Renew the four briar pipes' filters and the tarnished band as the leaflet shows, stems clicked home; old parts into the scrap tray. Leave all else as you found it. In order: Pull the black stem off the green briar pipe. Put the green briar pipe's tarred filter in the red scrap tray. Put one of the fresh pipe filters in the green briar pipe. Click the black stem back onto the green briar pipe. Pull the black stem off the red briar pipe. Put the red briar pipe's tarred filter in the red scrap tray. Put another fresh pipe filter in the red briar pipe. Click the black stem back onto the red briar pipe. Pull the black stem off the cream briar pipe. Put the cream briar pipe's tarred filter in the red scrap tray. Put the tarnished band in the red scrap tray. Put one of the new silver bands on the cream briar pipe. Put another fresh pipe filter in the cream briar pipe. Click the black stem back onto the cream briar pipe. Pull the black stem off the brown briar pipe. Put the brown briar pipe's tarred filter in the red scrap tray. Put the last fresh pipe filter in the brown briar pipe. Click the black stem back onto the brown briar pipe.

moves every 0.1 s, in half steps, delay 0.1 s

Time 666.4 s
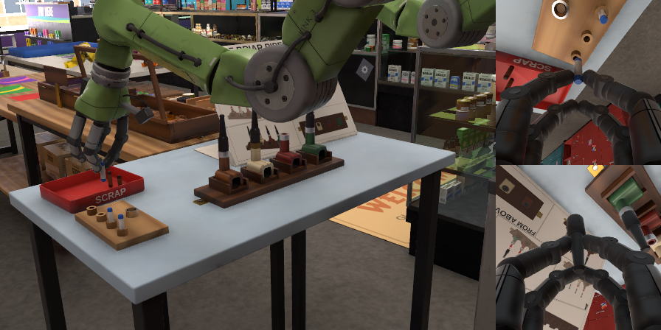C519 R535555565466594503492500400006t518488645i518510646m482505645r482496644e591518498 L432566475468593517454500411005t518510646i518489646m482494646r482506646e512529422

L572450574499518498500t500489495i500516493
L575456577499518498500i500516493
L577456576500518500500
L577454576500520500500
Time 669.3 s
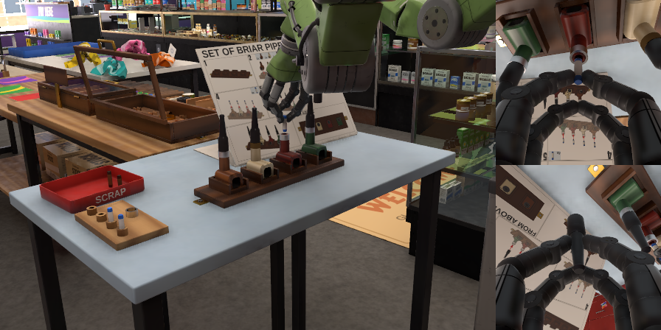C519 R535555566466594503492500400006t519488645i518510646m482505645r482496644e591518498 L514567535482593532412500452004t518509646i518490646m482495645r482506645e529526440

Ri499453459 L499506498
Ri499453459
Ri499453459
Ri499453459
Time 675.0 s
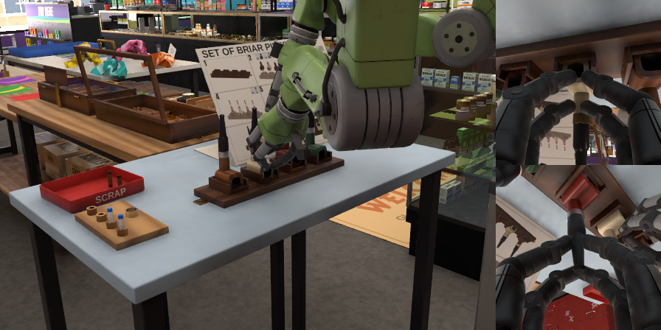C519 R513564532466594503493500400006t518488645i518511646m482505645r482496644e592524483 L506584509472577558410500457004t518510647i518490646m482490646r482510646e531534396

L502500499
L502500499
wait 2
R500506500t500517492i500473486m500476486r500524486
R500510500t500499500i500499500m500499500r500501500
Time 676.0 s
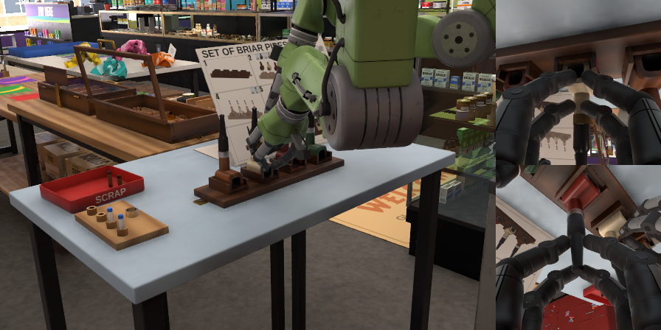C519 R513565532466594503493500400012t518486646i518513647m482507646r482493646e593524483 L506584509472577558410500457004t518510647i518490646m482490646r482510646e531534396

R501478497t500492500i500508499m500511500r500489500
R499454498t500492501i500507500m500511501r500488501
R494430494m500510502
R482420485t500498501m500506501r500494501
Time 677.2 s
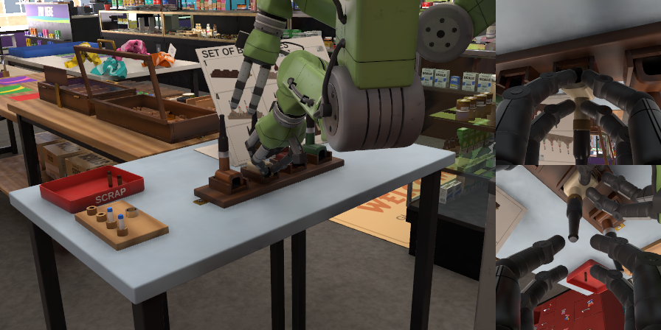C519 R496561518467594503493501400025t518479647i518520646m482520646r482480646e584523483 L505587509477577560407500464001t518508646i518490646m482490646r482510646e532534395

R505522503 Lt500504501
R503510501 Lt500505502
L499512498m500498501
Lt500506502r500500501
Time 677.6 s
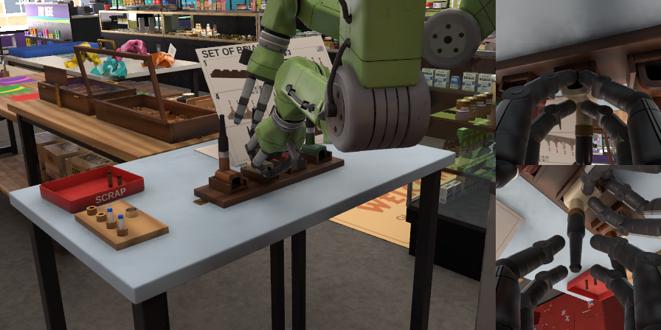C519 R497565518466594503493501400025t518479647i518520646m482520646r482480646e585524483 L506587509477576561406500465001t518507645i518490646m482491646r482511646e532534395

Lt500507502
hold
R499500503 Lt500508503
Lt500508503m500497501
Lt500509503
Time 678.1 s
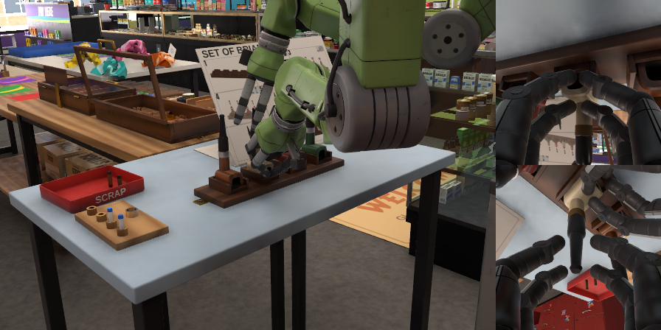C519 R497565518466594503493501400025t518479647i518520646m482520646r482480646e585524483 L506587509477576561406500465001t518508645i518490646m482491646r482511646e532534395

L499512498497502499500t500510504m500497502
Lm500497502
Lt500511504r500500501
R501500502t500506499i500495500m500496500r500504500 Lt500511504
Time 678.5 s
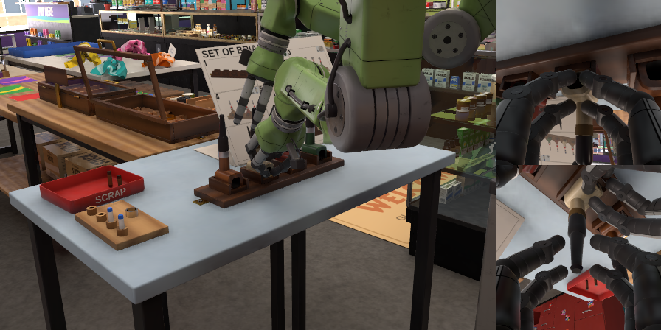C519 R497565518466594503493501400025t518479647i518520646m482520646r482480646e585524483 L506587509478576561406500465002t518508645i518490646m482491646r482511647e532534395

R501502502 Lm500496501
R501502502498502501500t500506500m500496500 Lt500512504r500499501
Rt500504500i500495500m500496500r500504500
R501498502t500504500i500495500m500496500r500504500 Lt500513505m500496501
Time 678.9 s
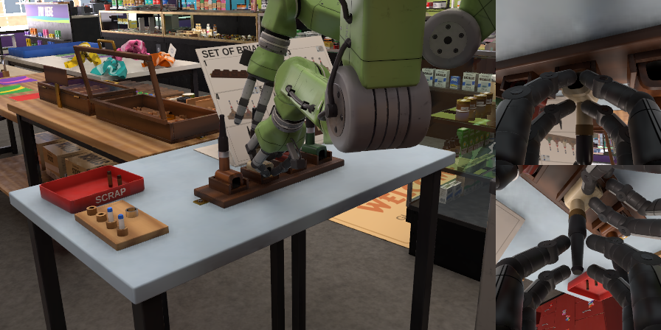C519 R497565518465594503492500400014t518486647i518515646m482516646r482484646e585524483 L506587509478576561406500465002t519508645i518490646m482489647r482511647e532534395

Rt501500500m500496500
R498500501t500499500i500499500m500496500r500504500 Lt500513505
Rm500496500r500504500 Lt500514505
Rm500496500r500504500
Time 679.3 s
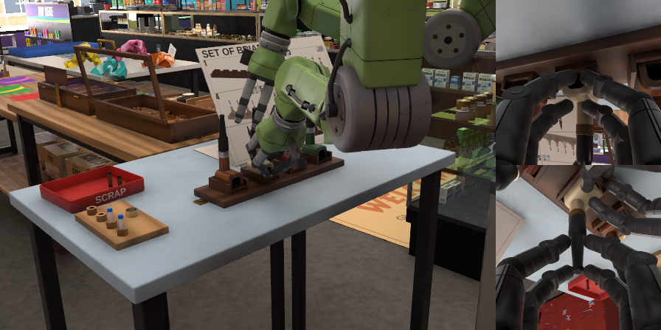C519 R497565518465594503492500400013t519485647i518513647m482512646r482488646e585524483 L506587509478576561406500465003t518509646i518490646m482487647r482511647e532534395

Rm500495500r500504500 Lm500500501r500498500
Rm500495500r500504500 Lt500514504
Rm500495500r500504500 Lm500501500
Rr500504500 Lt500515504m500501500
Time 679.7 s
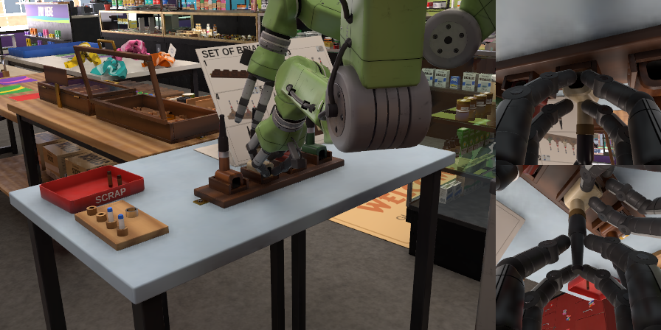C519 R497565518465594503492500400013t518485647i518514647m482507647r482493647e585524483 L506587509478576561406500465003t519510646i518490646m482487648r482511648e532534395

Rt500514494i500481491m500483491r500517491 Lm500502499r500497499
R498498501t500526486i500464478m500467476r500533477
R498496501t500534478i500454464m500456461r500543462
R498490501i500455465m500458463r500542464 Lm500502499r500498499
R498486501m500458464 Lm500502500
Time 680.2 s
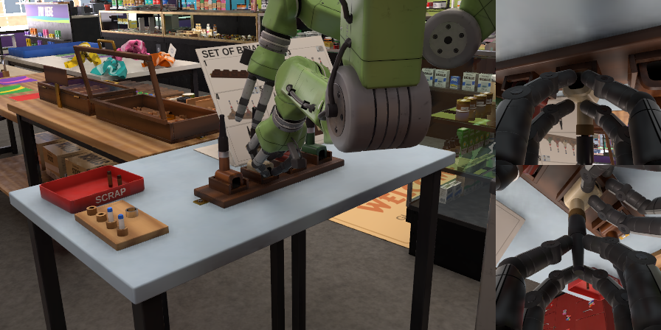C519 R497564518465594503492500400006t518489645i518511646m482504645r482495645e585524483 L506587509478576561406500465003t518510646i518490646m482489647r482510647e532534395

R498486501t500529482i500457468m500460468r500539469
R498484501t500523487i500463476m500467476r500533477
R498478501t500517492i500471484m500474484r500525485 Lr500501500
R498474501t500514494i500476488m500479488r500520489
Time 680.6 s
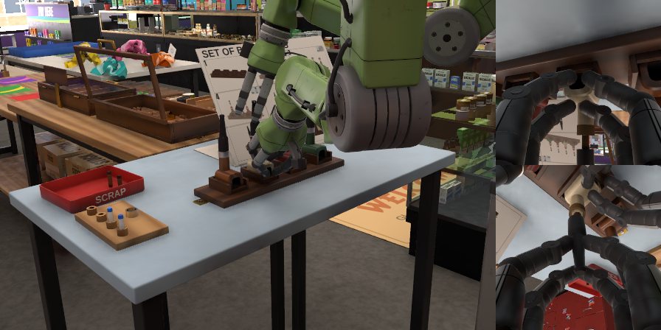C519 R497560518465594503492500400007t518489645i518511646m482504645r482495645e584523483 L507587509478576561406500465004t518510646i518490646m482490647r482509646e532534395

R498476501
hold
Lt501513504
Lm500499500
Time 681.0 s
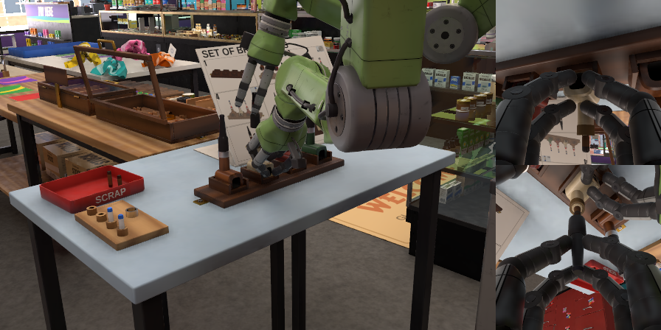C519 R497557519465594503492500400008t518488646i518511646m482505645r482495645e584522484 L506587509478576561406500465004t518510646i518490646m482490646r482510646e532534395

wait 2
Lt501513504
R496502499
R494502500 Lr500501501
hold
Lt501513504
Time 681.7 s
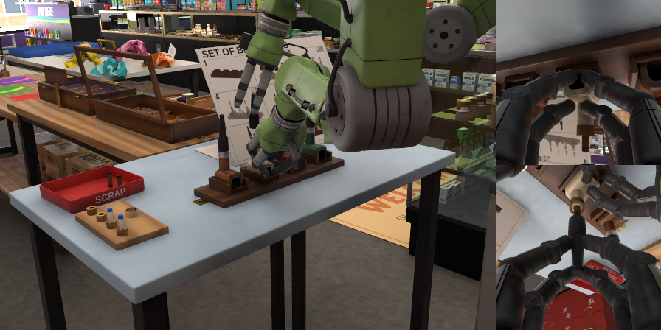C519 R497557518465594503492500400008t518488646i518511646m482505645r482495645e583522484 L506587509478576561406500465003t518510646i518490646m482490646r482510646e532534395

Lm500500501r500502501
R499500504 L496510499t501516504i500496501m500497501r500505501
R495496525 L495490497497498499500t501522503i500491501m500490501r500512501
R495490550 L497464497493498498500t501524503m500488501r500514501
R511488572 L497430497488494495500t501522502i500494500m500492500r500509500
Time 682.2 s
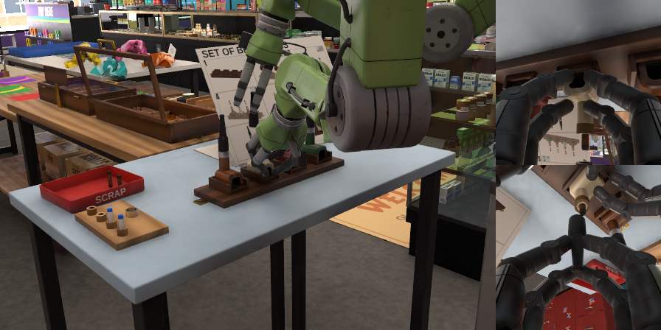C519 R496557523465594502492500400008t518488646i518511646m482505645r482495645e581521486 L506584508478578559406500465026t519526649i518484647m482483647r482518647e532533396

R531488584 L501412497480492492500t500501499m500498499r500502499
R558492582 L495412512474490491500t499489498r500498499
R576494574502500499500 L487428531472488490500t499487499
R583500570t500517492i500474486m500476486r500523486 L478456549475488489500t499491499r500498500
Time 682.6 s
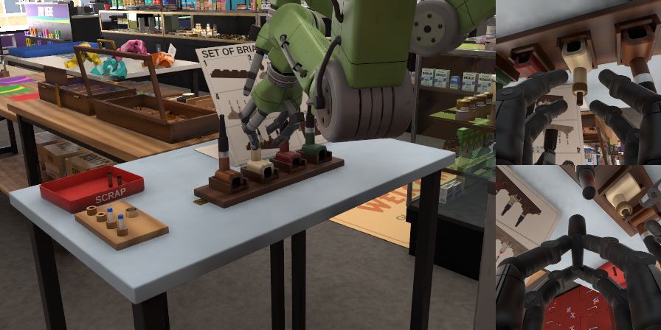C519 R506555540465594502492499400007t518488646i518511646m482505645r482495645e584520491 L504569510480587545409500459026t519523647i518481647m482481646r482520646e530532409

R578500565t500521490i500469483m500472482r500528483 L473482559480488490500
R558500549t500524487i500465478m500468477r500532478 L473496553482492491500
R537500530t500527484i500461474m500464473r500536474 L476498537487494494500
R518500511t500530482i500458470m500461469r500539470 L487498517
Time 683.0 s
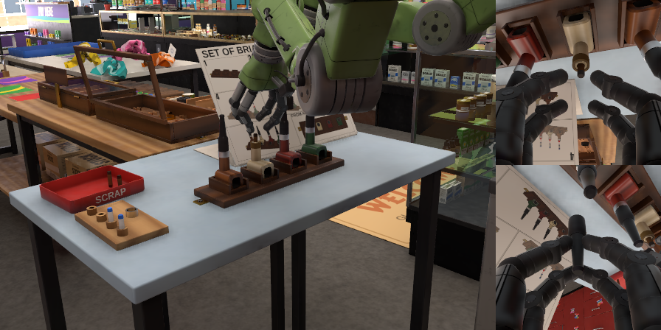C519 R519555551465594502492500400007t518488646i518511646m482504645r482495645e588520493 L499567521483593532412500453022t518519647i518481647m482481646r482519646e526529428

R506498500t500524487i500464477m500467477r500533477
Rt500518491i500471484m500474484r500525485
Rt500514494i500476488m500479488r500521489 L501496497
hold
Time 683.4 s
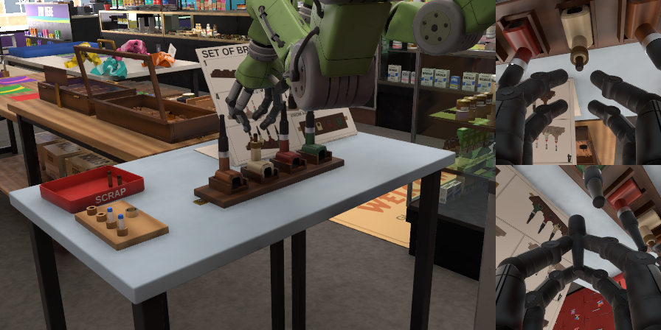C519 R519555551466594503492500400007t518488646i518511646m482505645r482495645e588520493 L499567521483593532412500453022t518519647i518481647m482481646r482519646e526529429

Rt500515493r500521488
hold
R501498497
R503498497
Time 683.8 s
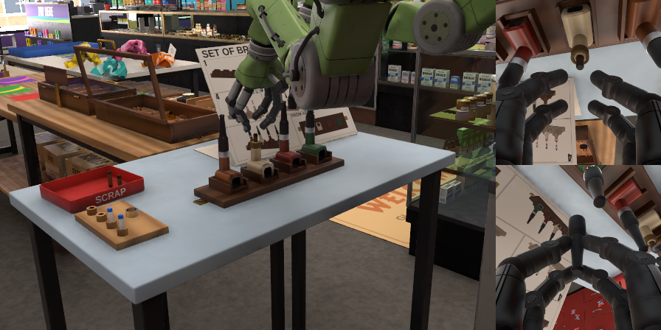C519 R519555552466594503492500400007t518488646i518511646m482505645r482494646e588520493 L499567522483593532412500453022t518519647i518481647m482481646r482519646e526529429

hold
hold
hold
L501518497t500494500i500506500m500504500r500495500
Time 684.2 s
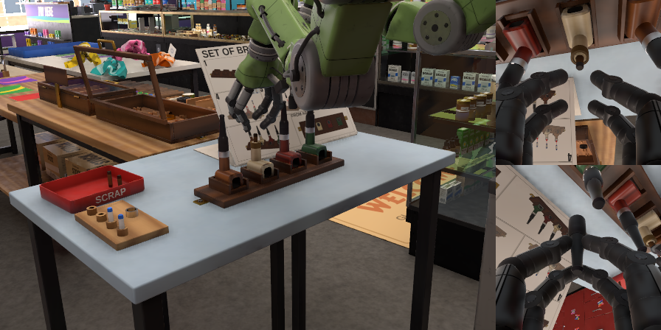C519 R520555552466594503492500400007t518488646i518511646m482505645r482494646e588520493 L499567522483593532412500453022t518519647i518481647m482481646r482519646e526529429

L501532497
L501528496t500494500m500504500r500495500
L501514497t500494500i500506500m500504500r500495500
Lt500494500i500506500m500504500r500495500
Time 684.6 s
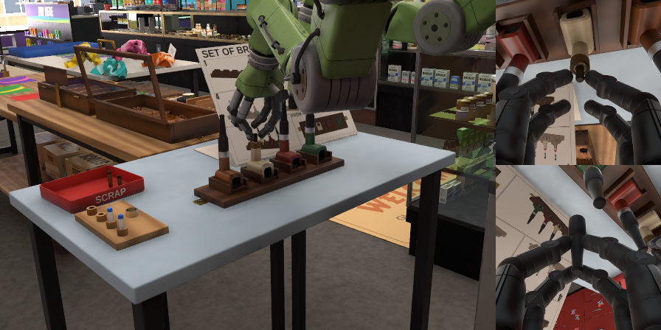C519 R520555552466594503492500400007t518488646i518511646m482505645r482494646e588520493 L499572522483593532412500453009t518512647i518487647m482485646r482514647e526530428

L501502497t500494500i500506500m500504500r500495500
Lt500500499i500501499m500504500r500495500
Lm500504500r500495500
L499492498m500505500r500495500
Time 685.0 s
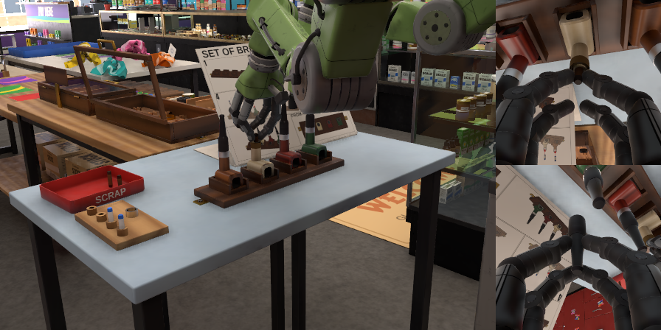C519 R520555552466594503492500400007t518488646i518511646m482505645r482494646e588520493 L499572521483593532412500453007t518511647i518489647m482490646r482508647e526530428

L499484498m500505500r500496500
L499474498m500505500
L501470497t500498499i500504498m500503498r500496498
L501470497t500493498i500511496m500509496r500490495
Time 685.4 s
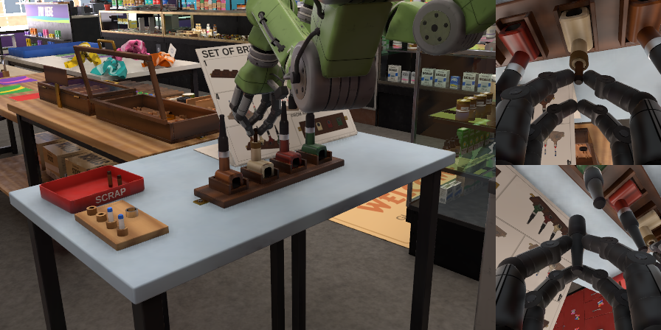C519 R520555552466594503492500400007t518488646i518511646m482505645r482494646e588520493 L499568521483593532412500453007t518511646i518489647m482493647r482506647e526529429

L501474497t500489495i500516493m500514492r500484491
Lt500489495i500516493m500515492r500484491
L500494500t500488495i500516493m500516492r500484492
Lt500489495m500515493
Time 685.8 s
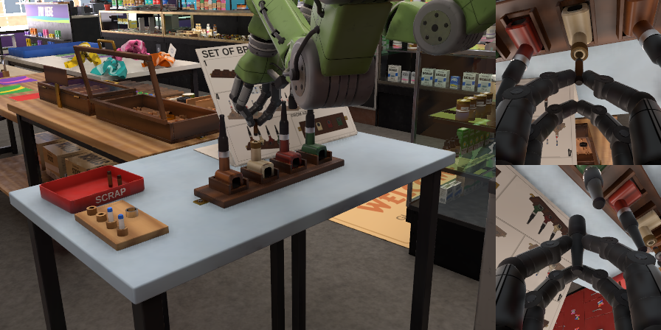C519 R520555552466594503492500400007t518488646i518511646m482505645r482494646e588520493 L499564521483593532412500453004t518510646i518490646m482494646r482504646e525529430

L501498497
L499496496500498500500
L484486495500494500500
L460476492500490500500
L431484488500482500500
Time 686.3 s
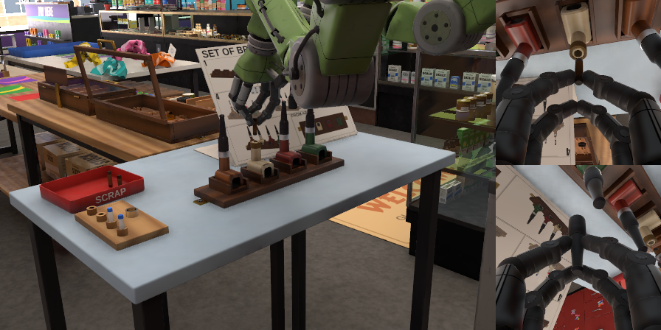C519 R520555552466594503492500400007t518488646i518511646m482505645r482494646e588520493 L495562521482593531414500449003t518510646i518490646m482493646r482504646e524528431

L409498485500476500500
L398512482501472502500
L394514484501472502500
L395518481501472502500
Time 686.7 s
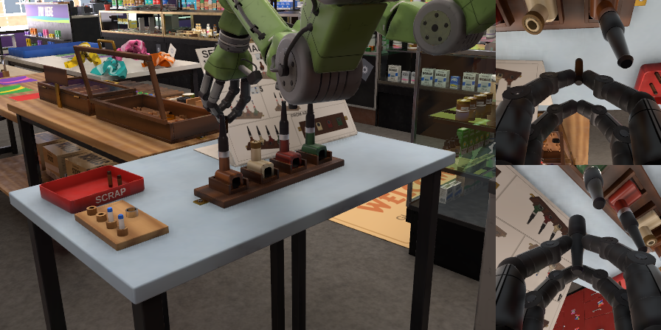C519 R520555552466594503492500400007t518488646i518511646m482505645r482494646e588520493 L477563518477593528423500436003t518510646i518490646m482493646r482504646e519527433

L396516483501472502500
L398518482501472502500
R501498497 L398516482501472502500
L397518481501472502500
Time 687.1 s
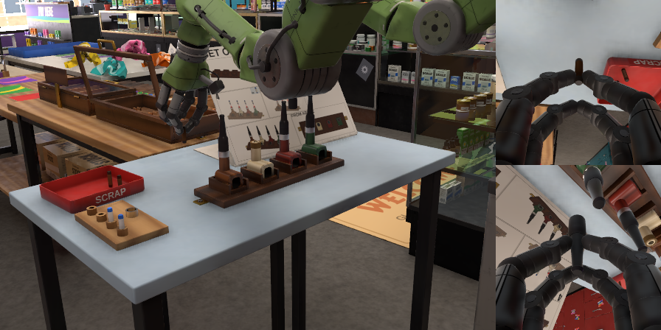C519 R520555552466594503492500400007t518488646i518511646m482505645r482494646e588520493 L455567515472593523437500422003t518510646i518490646m482493646r482504646e511525437

L398516482501472502500
L400520482501472502500
L404524483501474502500
L415534485501476502500
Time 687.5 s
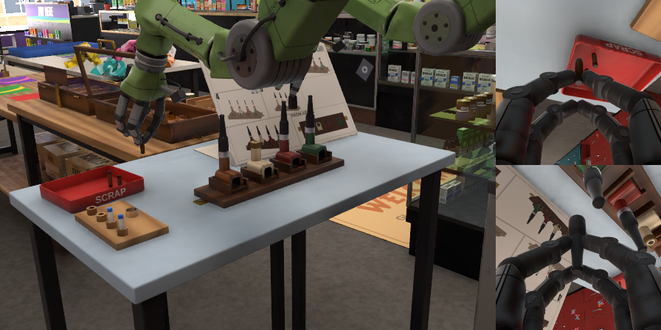C519 R519555552466594503492500400007t518488646i518511646m482505645r482494646e588520493 L434571512468593517454500411003t518510646i518490646m482493646r482504646e501521442

L429546487501480504500
Ri499477488 L451558491501486502500
L468564493501490502500
L486554496
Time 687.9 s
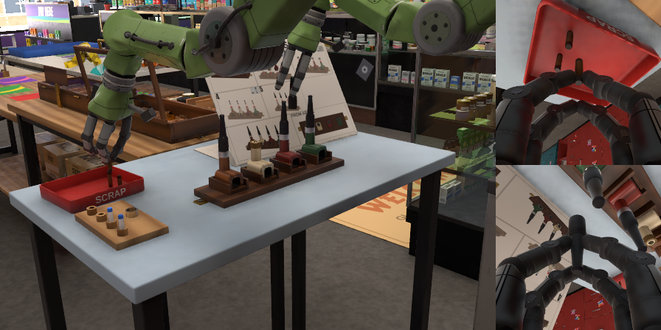C519 R519555551466594503492500400007t518488646i518511646m482505645r482494646e588520493 L420582510466593513465500406003t518510646i518490646m482493646r482504646e494517446

L495542497
L502522499
hold
hold
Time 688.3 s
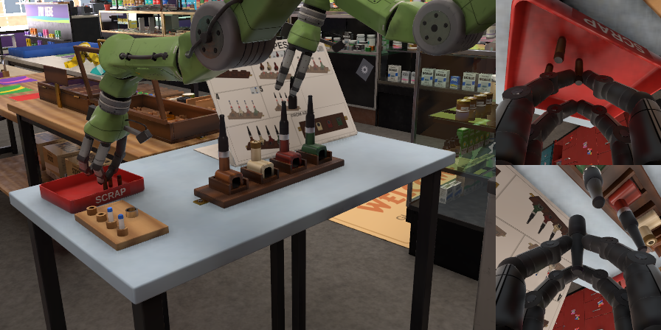C519 R519555552466594503492500400007t518488646i518511646m482505645r482494646e588520493 L418589509465593512467500406003t518510646i518490646m482493646r482504646e493517447

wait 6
Lt500494498i500508497m500508497r500492497
Ri499477488 Lt500501500i500501500m500501500r500499500
Ri499477488 Li500499500m500499500r500501500
Ri499477489 L504496499t500502500i500498500m500498500r500501500
